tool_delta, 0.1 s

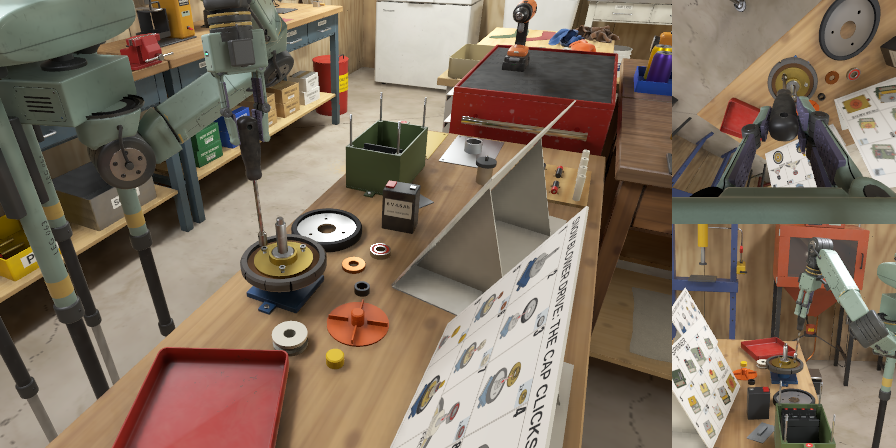R -146 279 738, 8 98 -18, 90 1 44, 31. Base. Camera 570, -1 53 85, 100 2 0

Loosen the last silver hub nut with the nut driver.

R498501504504501535491 B500500500
